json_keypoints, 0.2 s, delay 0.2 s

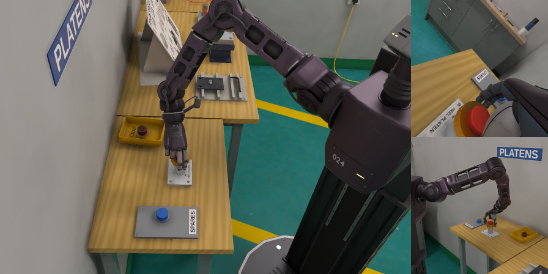R 329 -395 923, 0 0 -100, 47 88 0, 63, tips 13 1 105, 20 77 105, 5 77 106, -8 34 54, -18 33 49. Base. Camera 794 210 1758, -49 -52 -70, -77 64 6
{"arm": {"points": [328.7, -394.0, 1042.9, 309.7, -431.1, 923.0, 348.6, -358.0, 922.9], "thumb": [12.8, 1.5, 104.5], "index": [20.3, 76.7, 105.4], "middle": [5.0, 77.1, 105.7], "ring": [-8.4, 33.5, 53.8], "little": [-18.1, 32.8, 49.2]}, "base": [0.0, 0.0, 0.000]}

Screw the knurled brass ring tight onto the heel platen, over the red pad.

{"arm": {"points": [327.8, -394.6, 1043.0, 345.4, -431.6, 923.0, 310.8, -357.2, 923.0], "thumb": [12.7, 2.1, 104.5], "index": [20.3, 76.5, 105.4], "middle": [5.0, 76.9, 105.7], "ring": [-8.4, 33.5, 55.1], "little": [-17.4, 32.5, 49.3]}, "base": [-0.2, 0.0, 0.000]}
